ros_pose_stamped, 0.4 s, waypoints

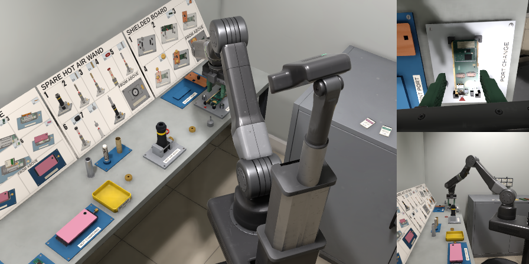R 674 -83 51, 2 -1 -100, -79 -61 -2, 52. Base. Camera -860 496 1385, 69 -23 -69, -31 -95 1
pose: {position: {x: 0.6736, y: -0.0827, z: 0.0506}, orientation: {x: -0.897, y: 0.442, z: -0.012, w: 0.003}}
gripper: {position: 0.0523}
base: {forward: 0.0000, left: 0.0000, turn_left: 0.000}

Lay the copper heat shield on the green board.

pose: {position: {x: 0.7427, y: -0.0696, z: 0.0591}, orientation: {x: -0.972, y: 0.188, z: -0.134, w: 0.038}}
gripper: {position: 0.0408}
base: {forward: 0.0001, left: 0.0000, turn_left: 0.000}
